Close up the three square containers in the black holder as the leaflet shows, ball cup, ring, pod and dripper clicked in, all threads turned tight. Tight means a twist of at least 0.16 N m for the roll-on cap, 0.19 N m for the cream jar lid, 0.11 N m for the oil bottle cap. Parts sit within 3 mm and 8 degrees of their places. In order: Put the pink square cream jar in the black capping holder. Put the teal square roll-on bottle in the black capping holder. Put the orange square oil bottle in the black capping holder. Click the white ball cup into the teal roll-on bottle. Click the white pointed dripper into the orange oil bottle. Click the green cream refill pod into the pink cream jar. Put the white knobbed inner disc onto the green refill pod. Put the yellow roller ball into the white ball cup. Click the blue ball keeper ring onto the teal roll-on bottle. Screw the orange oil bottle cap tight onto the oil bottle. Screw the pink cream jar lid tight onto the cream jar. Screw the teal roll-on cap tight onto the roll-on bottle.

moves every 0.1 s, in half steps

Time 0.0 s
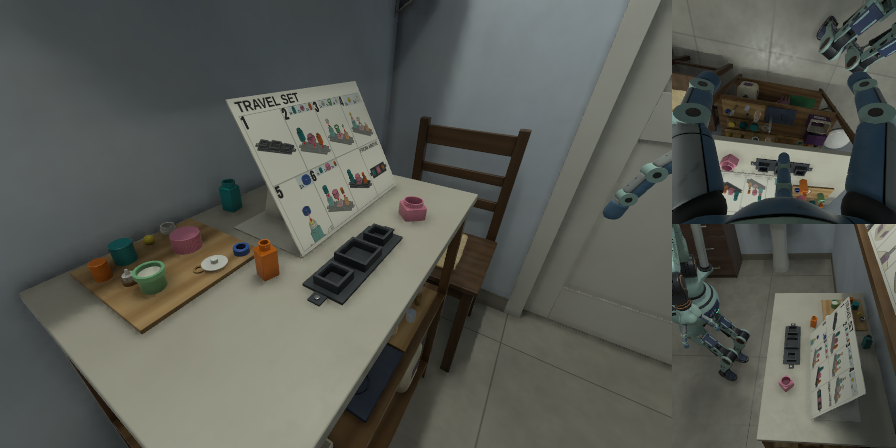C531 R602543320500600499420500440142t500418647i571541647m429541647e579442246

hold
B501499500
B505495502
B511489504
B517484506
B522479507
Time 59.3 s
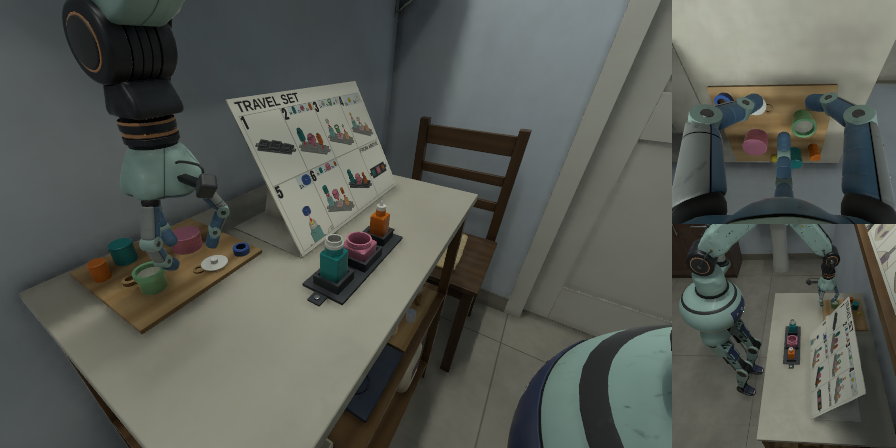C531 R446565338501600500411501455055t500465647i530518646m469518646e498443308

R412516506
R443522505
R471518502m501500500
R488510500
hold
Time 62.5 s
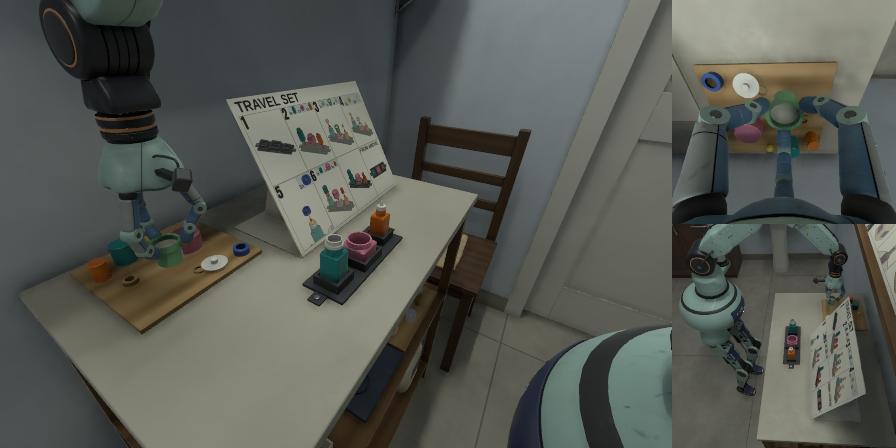C531 R440564342500600500411500455040t500473646i524514646m476514647e498444309

R600486526i491495497m511494496
R599486527t500509497i489494496m512493495
R600486526
R600486526t500508497i491495496m510493496
R602486527t500509497i489494496m511493496
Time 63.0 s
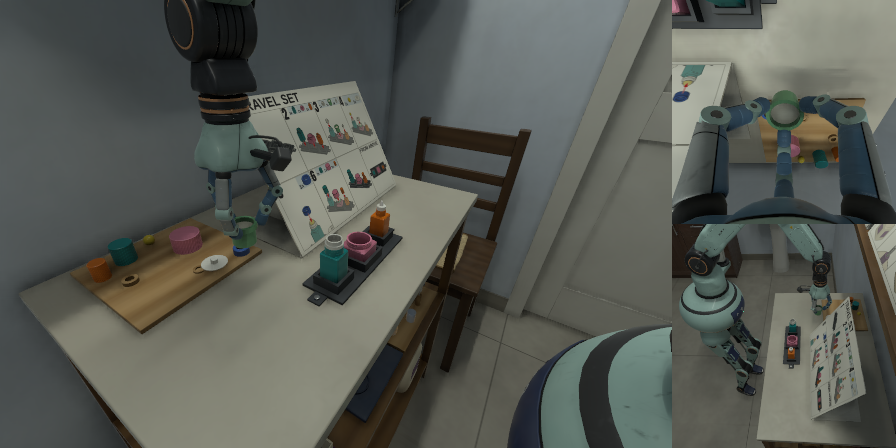C531 R467560349499600500411499455039t500474646i524514646m476514647e512432312

R599486527t500508497i490495496m510493496
R599486527t500507497i492496497m509494496
R600486526t500508497i491495497m510494496
R598486525i492495497m509494496
R600490526t500506498i493496498m508495497
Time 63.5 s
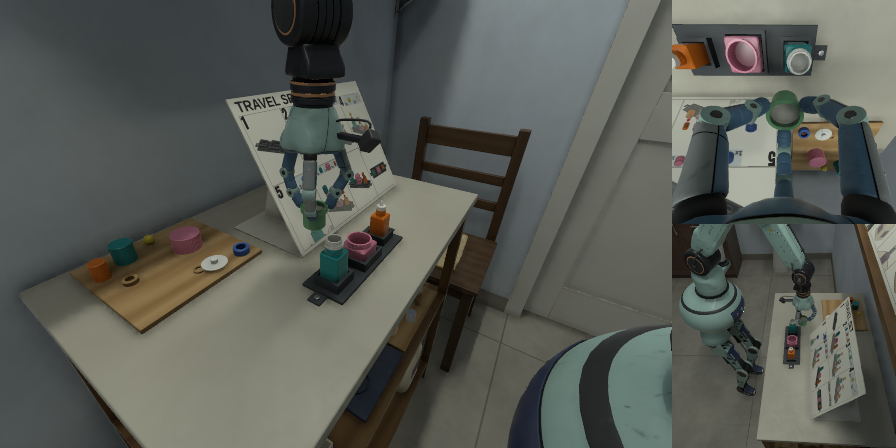C531 R494556357499600500411499455039t500474646i524514646m476514647e527424315

R592506524t500507498i492496497m509494497
R578524520t500508497i490495496m510494496
R548538513t500507498i491495497m509494497
R518542505t500508497i491495497m510494496
R502528501i492496497m509494496
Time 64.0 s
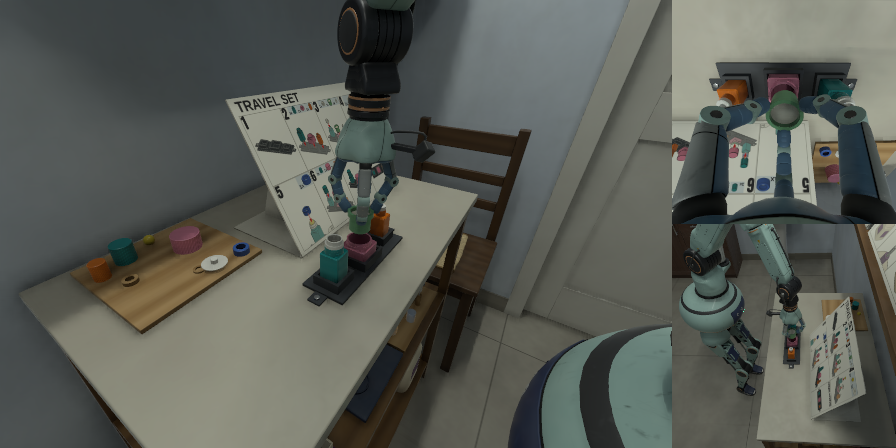C531 R511563361500600499411499455040t500473646i524514646m476514647e533426321

Rt500507498i493496498m508495497
R500500500
Rt500506498
R500502500
R502512501
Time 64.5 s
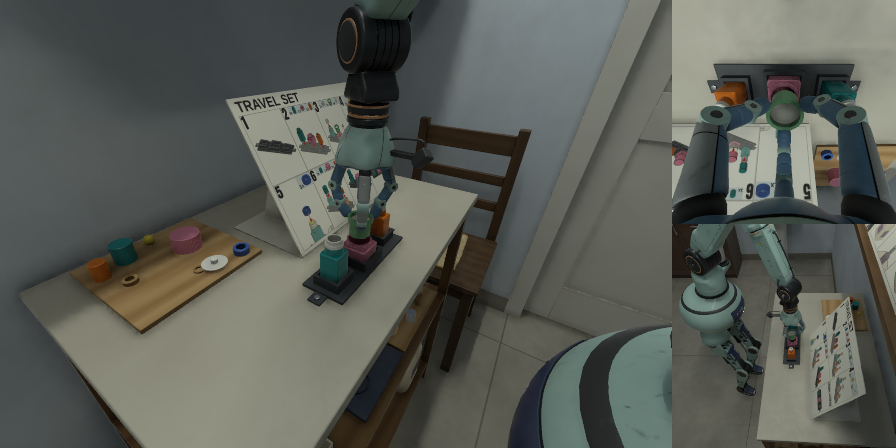C531 R511564361500600500410500455040t500473646i525514647m476514646e532426322

R502522501
R501528503
R499530502
R500530500
R500526500
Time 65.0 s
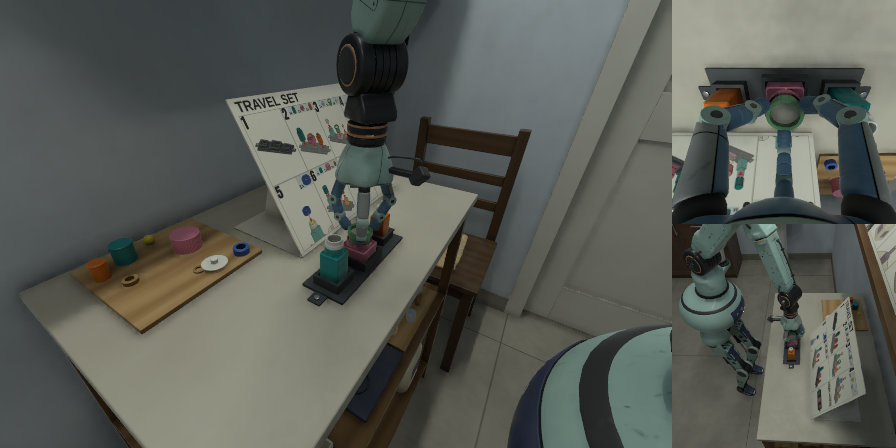C531 R511571362500600500411500455040t500473646i525514647m476514646e530431326

R500516500
hold
hold
R500506500t500510496i487493495m512492495
R500510500t500517493i479489490m520487490
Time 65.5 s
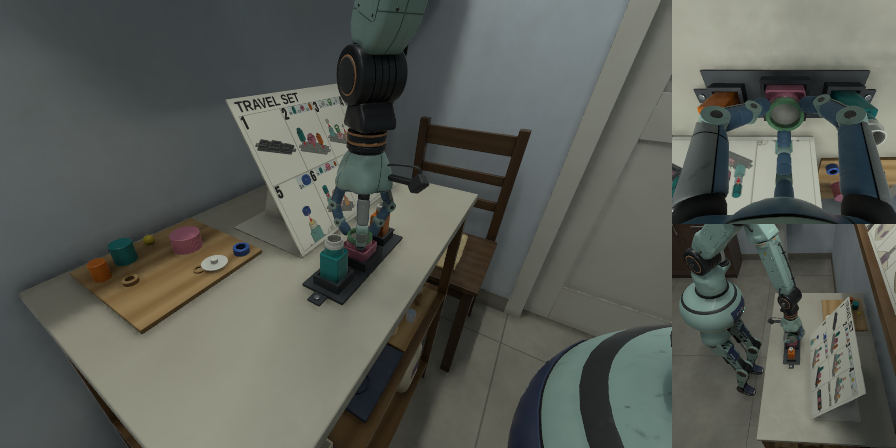C531 R511574362500600500411500455039t500474646i524514646m476514646e529432327

R500514500t500523489i471484484m529483484
R500518500t500526487i469482480m532481480
R500520500t500526487i468481480m533481479
R500522500
R500520500
hold
R500512500
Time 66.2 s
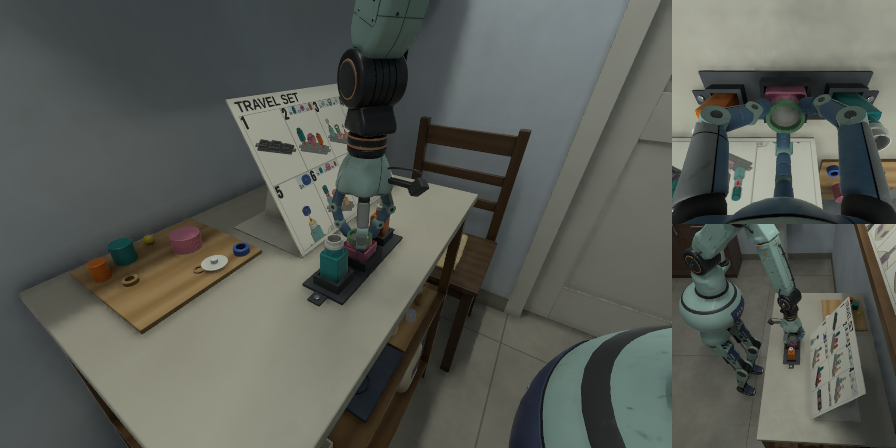C531 R511575362500600500410500455037t500476645i523514645m476513645e529433328

R500502500
R500494500
R500488500
R500488500
hold
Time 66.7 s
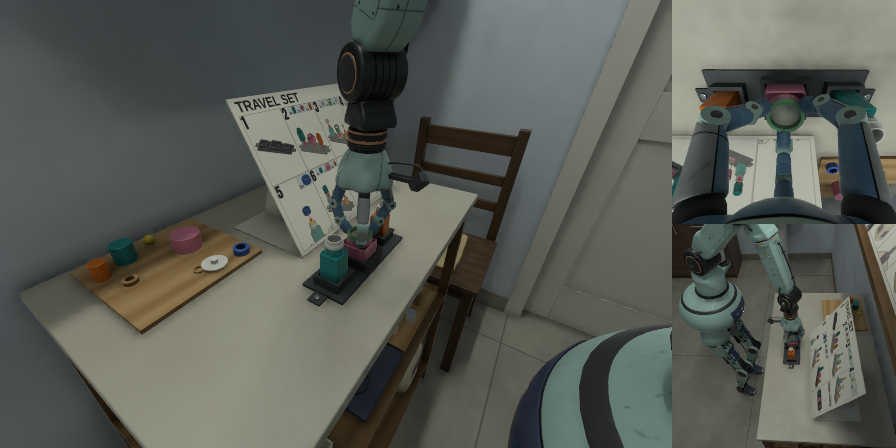C531 R511573362500600500411500455037t500475645i524513645m476513645e530432327

hold
hold
R500506500
R500510500
hold
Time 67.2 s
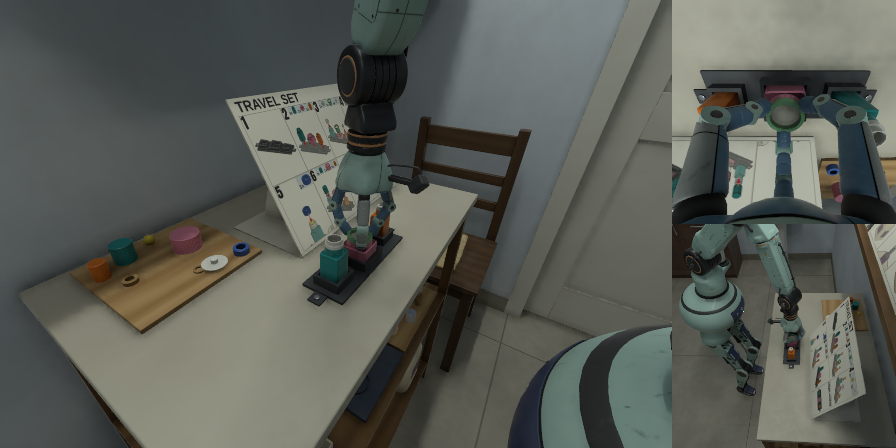C531 R511574362500600500411500455037t500475645i524513645m476513645e529433327

hold
R500500500
hold
Rt500520491i474486486m526485486
Rt500507498i491495497m509494497
Rt500499500i501500500m499500500
Rt500497500i503501500m498501500
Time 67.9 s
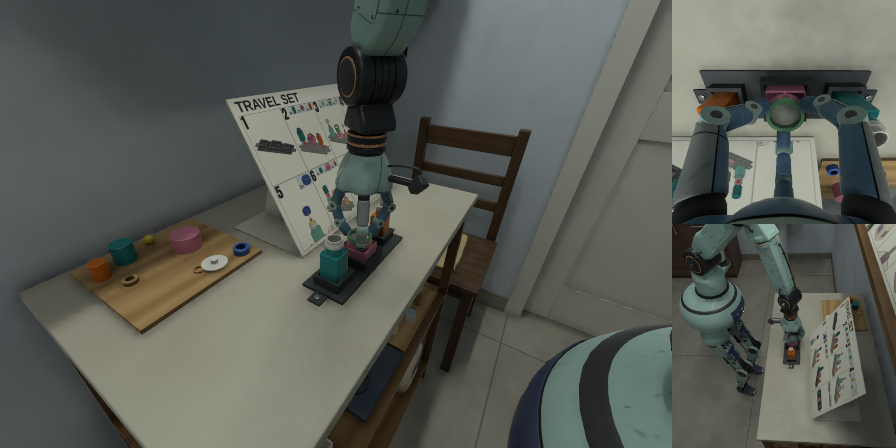C531 R511574362500600500411500455040t500474646i525514646m475514646e529433327

Rt500496500i504502500m496502500
hold
Rt500497500m498501500
Rt500497500i501501500m499501500
Rt500497500m499501500
Rt500497500i501501500
Rm499501500
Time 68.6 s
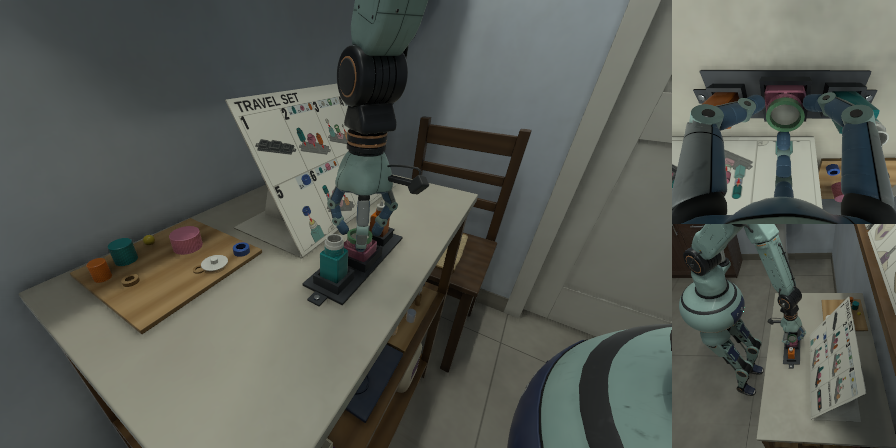C531 R511574362500600500411500455052t500466646i529517646m471516646e529433327

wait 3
R500498500
R500490500
R500482500
R500478500
R500480500
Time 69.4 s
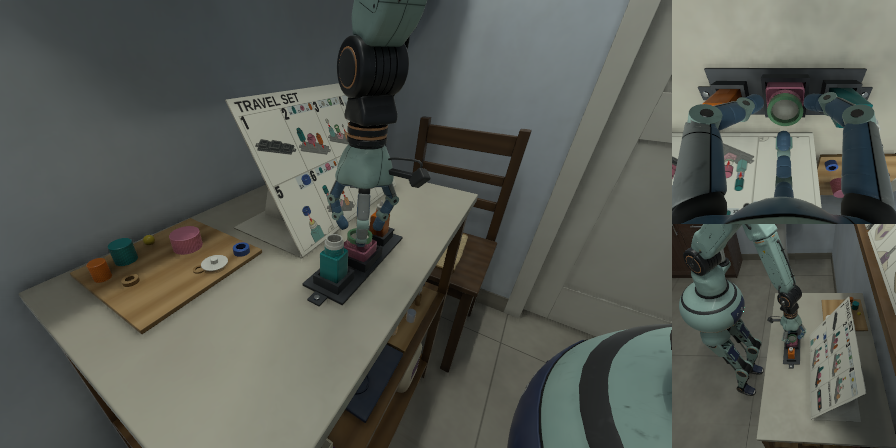C531 R511571362500600500410500455053t500466646i530517646m470517646e530431326

R500488500
hold
hold
R500480500t500504500i496498500m505498500
R495458497t500511500i490495500m510495500
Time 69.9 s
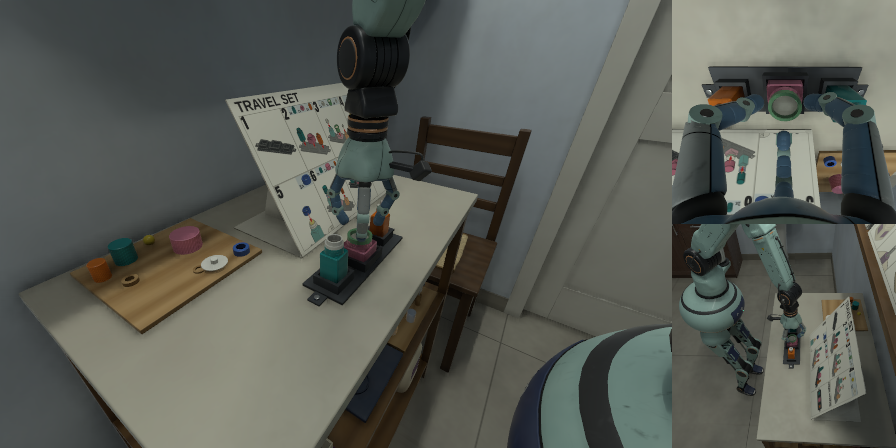C531 R511567362500600500410500455051t500467646i529517646m471517646e531428324

R476442489500502500500m510494500
R452440480t500507500m506496500
R428470474500502500500t500506498i492495497m509495497
R410506469500504500500t500503500i497498500m503498500
R402526471t500506498i492495497m509495496
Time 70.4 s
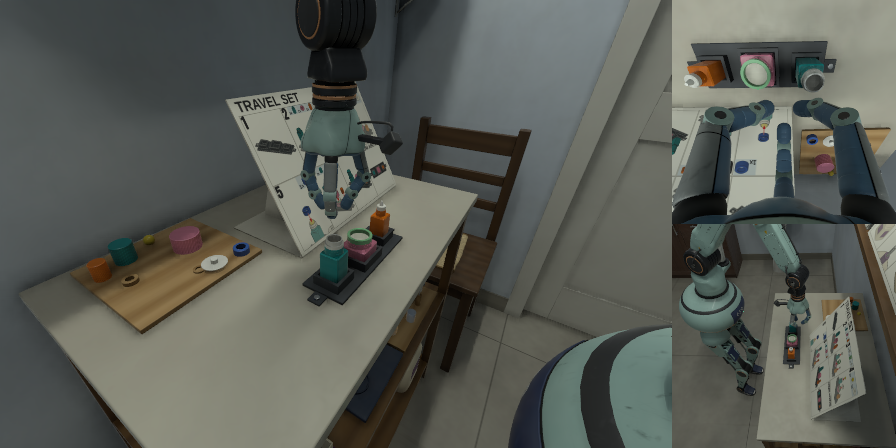C531 R496558356500600500409500458024t500479645i517510645m484509645e527424315

R402530475499504502500t500515494i481489490m519489489
R401530482499504502500t500501500i498499499m502499499
R401530489499504502500t500506498i492495496m508495496
R401530498499504502500t500492505i510506506m489507507
R400530504499504502500
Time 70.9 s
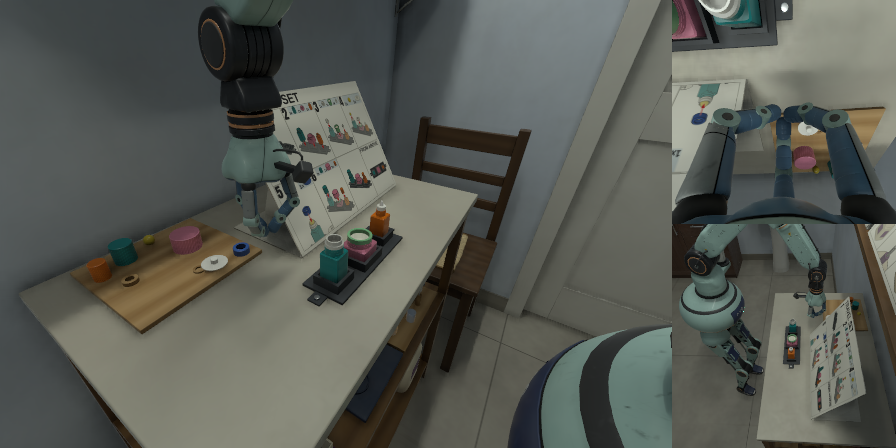C531 R469566351501600500408501461005t500487644i508504642m492504642e511436316

R401530509501504503500t500493503m490506505
R406530509502504501500
R430532507
R460530506
R485518503
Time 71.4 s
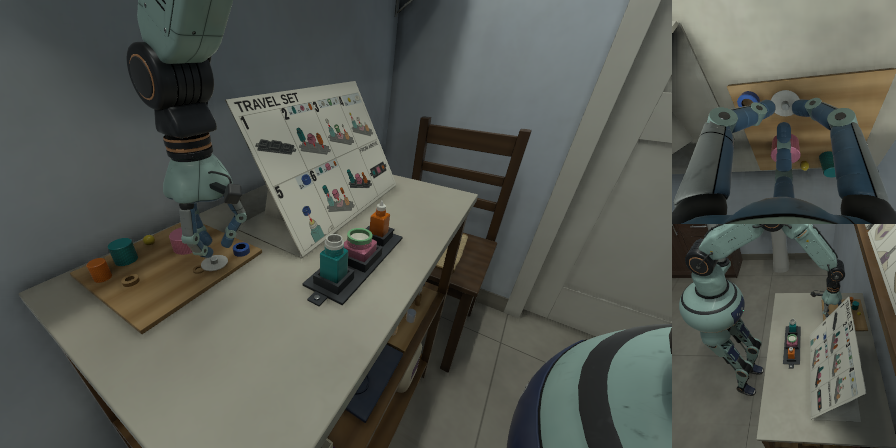C531 R448575353501600500407501463024t500480647i517509646m483510647e499450317

R496504503
R500500500
hold
R500502500
R499512502
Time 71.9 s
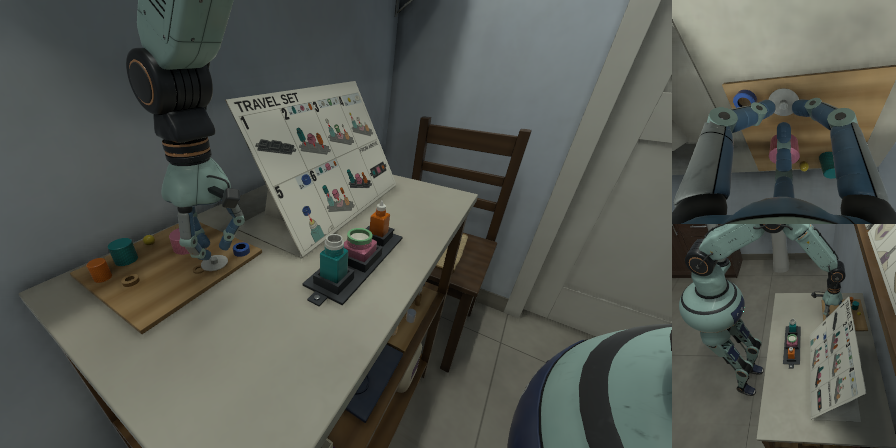C531 R448575353500600500407500463024t500480647i517509646m483510647e498451317

R498522504
R499528502
R499526502
R500516500
R500506500
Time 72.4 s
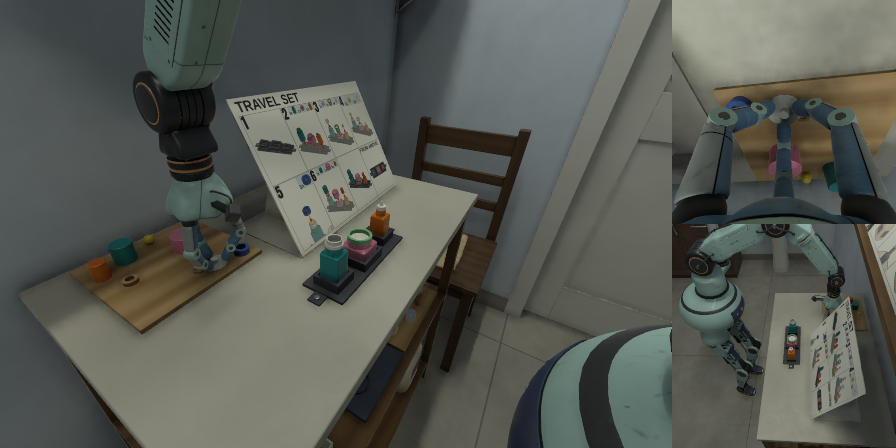C531 R448581354500600500407500463024t500480647i517509646m483510647e497455319

hold
hold
Rt500505500i496498500m504498500
hold
Rt500500499i496498500m505498500
Rt500498500i496498500m505497500
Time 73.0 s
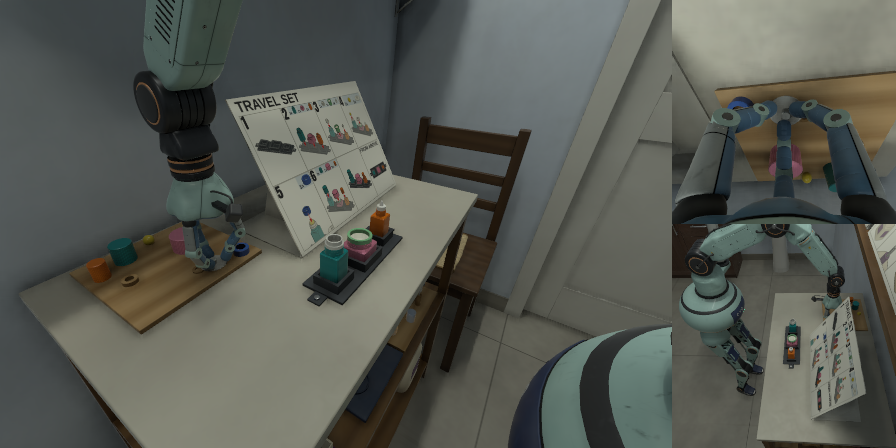C531 R448581354500600500407500463017t500482646i513507646m487508647e497455319

Rt500498500i496498500m504497500
Ri496498500m504497500
Rt500502499i498499498m503499498
Rt500506498i494497496m507497496
Rt500506498i493497496m507497496
hold
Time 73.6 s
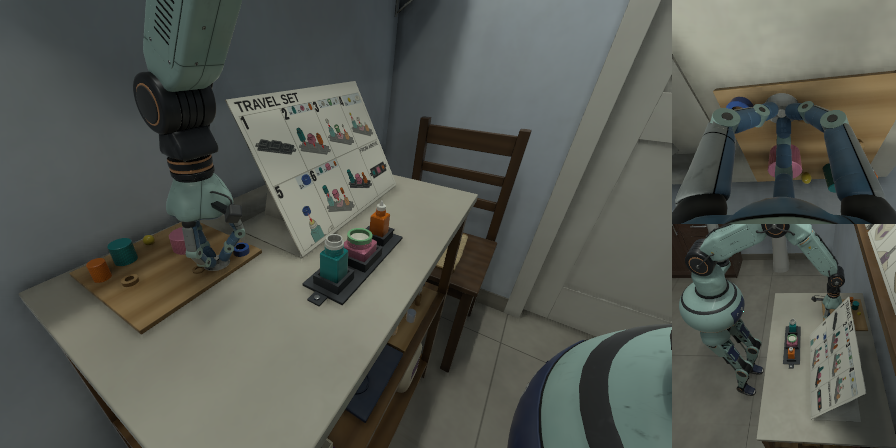C531 R448582354500600500407500463008t500484645i509505645m492505645e496455319

hold
hold
R501490498t500503499i496498498
R506472497
R526460487i496498498m504498498
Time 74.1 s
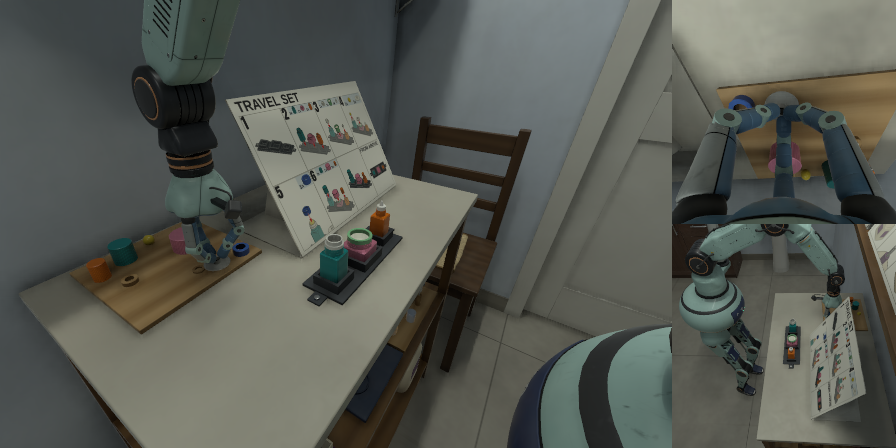C531 R448579353500600500407500463003t500487645i507504644m494503644e497453318

R558462470t500501500i497499499
R583466473t500501502i500501503m500501503
R595468493m500501503
R598470513t500502502i498500502m502500502
R600470521t500504500i496498500m504498500
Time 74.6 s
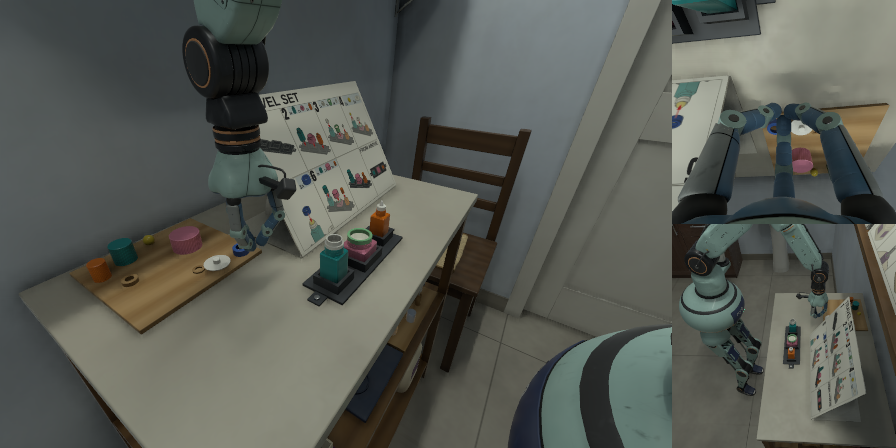C531 R467570350500600501407500463004t500488647i508504647m493504647e510437316

R584476521t500505500
R544488511t500506500i496498499
Rt500503499m504498498
Rt500505497i492496496m507496496
hold
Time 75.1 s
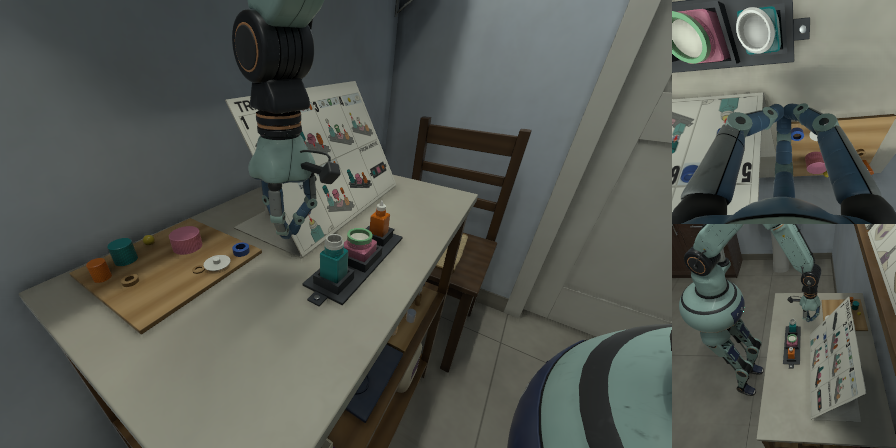C531 R480566353500600500407500463000t500492647i507504648m494503648e516432317

Rm507496496
Rt500504498i493496496
R500500500t500500499i498499497m502499497
Rt500493500i506504499m494504499
Rt500489500i510507499m489507499
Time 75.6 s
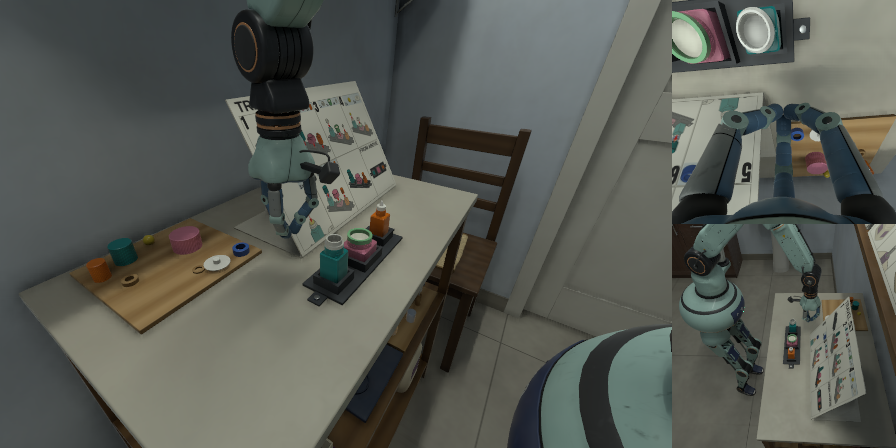C531 R480566353500600500407500463006t500488647i509505646m491505646e516432317

Rt500490500i510506500
hold
hold
hold
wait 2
R479504500500504500500
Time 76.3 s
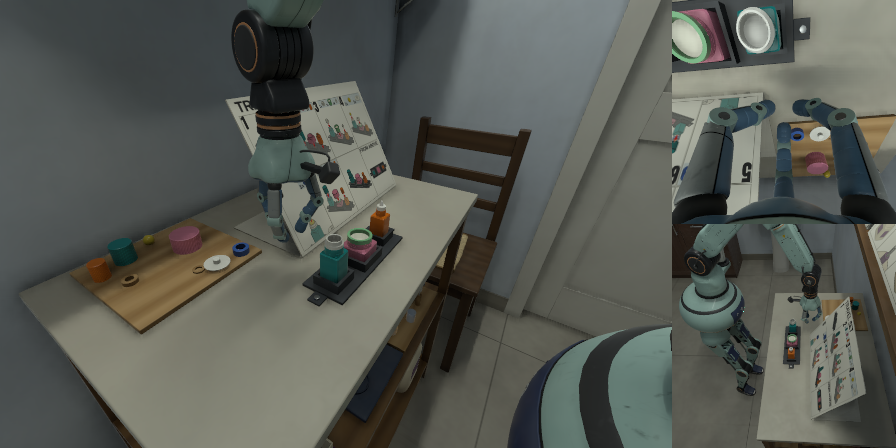C531 R480566353500600500407500463024t500480647i517510647m483510647e516432317

R453510502500508500500
R426516502500510500500
R405520502500514500500
R396522502499516502500
R401522502499516502500
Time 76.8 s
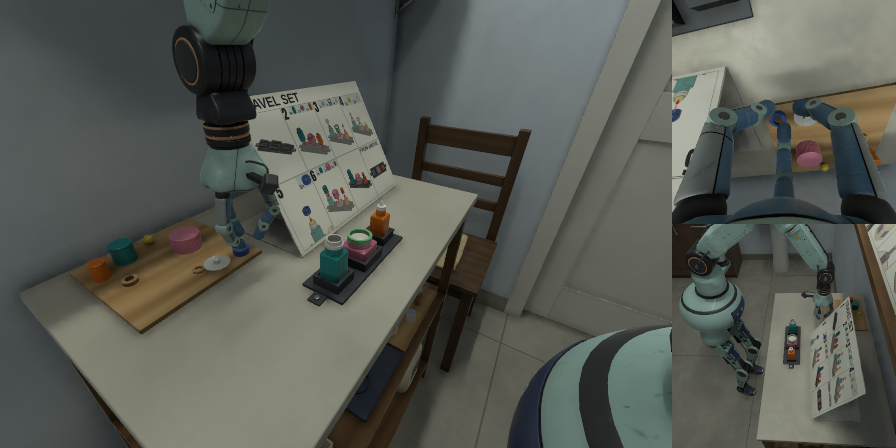C531 R460570354501600500404501474024t500480647i517510647m483510647e505442317

R426524502499512502500
R453526502502508501500
R481516501
R496506500
hold
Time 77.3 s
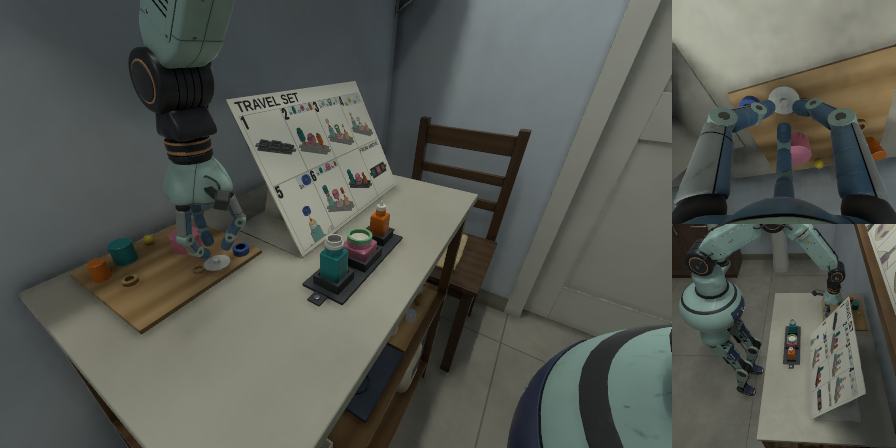C531 R448575354501600500402501480024t500480647i517510647m483510647e499451317

hold
R500512500
R501524498
R502530501
R500528500
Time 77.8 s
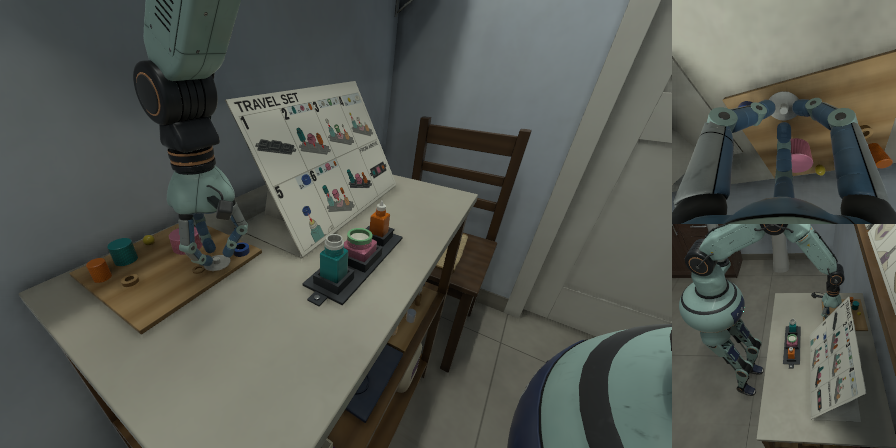C531 R449579354500600500402500480024t500480647i517510647m483510647e498453318

R500518500
hold
hold
Rt500505500i496498500m504498500
hold
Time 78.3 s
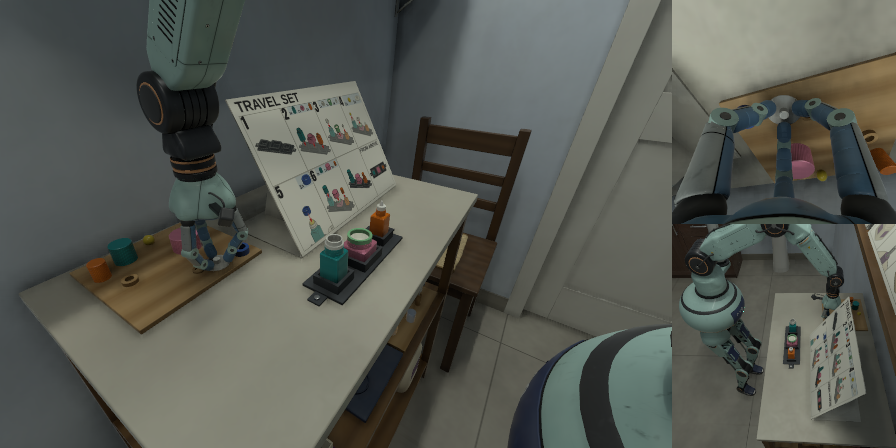C531 R449581354500600500402500480020t500483647i516509646m484509647e497455319

Rt500505500i496498500m504497500
Rt500505500i496498500m504497500
Rt500505500i496498500m504497500
Rt500505500i496498500m504498500
Rt500499500i496498500m501500500
Rt500502498i497498498m503498498
